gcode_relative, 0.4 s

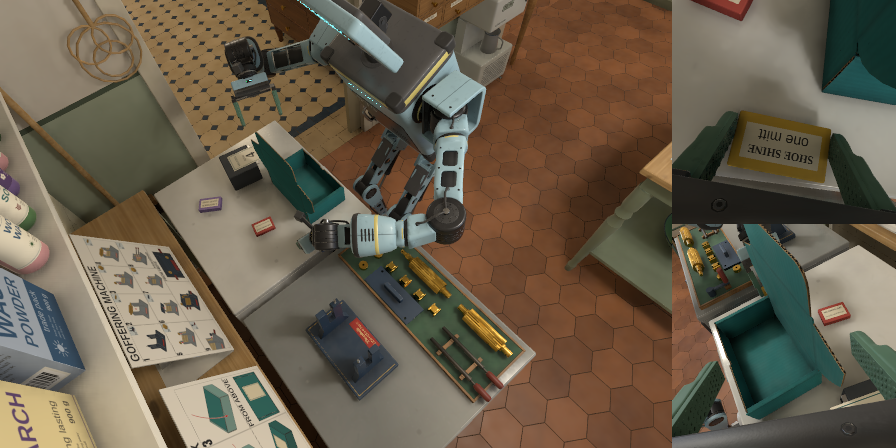R 455 -162 262, 28 77 -58, 94 -34 0, 110. L 551 169 38, -2 -58 -82, -100 6 -2, 78. Base. Camera 787 751 1108, -26 -45 -85, -77 63 -9

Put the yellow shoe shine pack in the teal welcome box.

T2 G91 G1 X-35.4 Y3.9 Z37.8 A-1.0 B-0.3 C12.0 S72.3
